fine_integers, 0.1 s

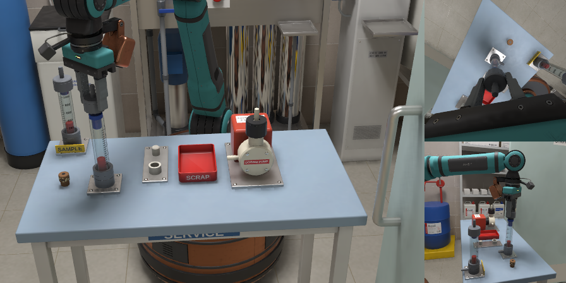R 680 -409 1078, 0 0 -100, -81 -59 0, 45. Camera 1802 -422 1610, -84 20 -50, 24 97 -2
68042,-40875,107823,-28024,14178,-36,4470

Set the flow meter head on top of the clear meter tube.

68179,-40846,107294,-28055,14192,-137,3573
